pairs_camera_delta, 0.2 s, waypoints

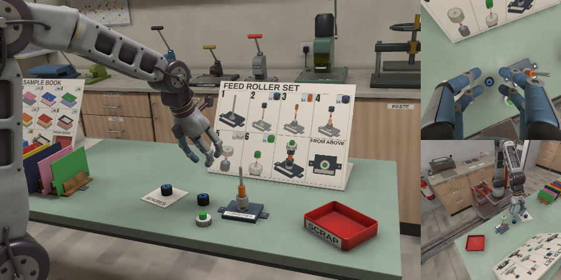R -12 42 1059, 34 75 57, 71 20 -68, 30, tips 19 -24 146, 18 22 145, -18 22 146, -18 -22 146. Camera 552, -8 -93 -35

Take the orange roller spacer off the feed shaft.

position x=+29 y=-26 z=-31 rotation rx=+0.1 ry=+3.6 rz=+1.9 grip=+6 thumb thumb_x=+0 thumb_y=-2 thumb_z=+1 index index_x=+0 index_y=+4 index_z=+1 middle middle_x=+0 middle_y=+4 middle_z=+1 ring ring_x=+0 ring_y=-4 ring_z=+1
